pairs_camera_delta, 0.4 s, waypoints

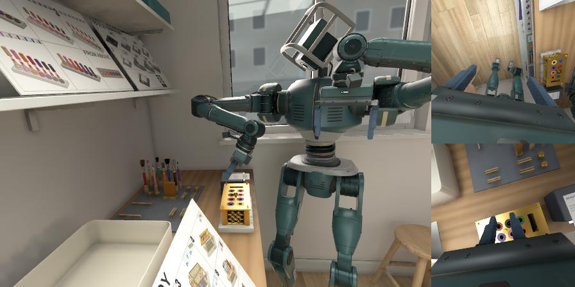R 48 121 876, -45 83 32, 21 -25 95, 28. L 336 -29 593, 6 97 24, -84 -8 54, 110. Base. Camera 517, -6 -97 -24

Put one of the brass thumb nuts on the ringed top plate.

R: position x=-140 y=+0 z=+83 rotation rx=-2.2 ry=+25.3 rz=-2.8 | L: position x=+0 y=+0 z=+0 | base forward=+0 left=+0 turn_left=+0.0
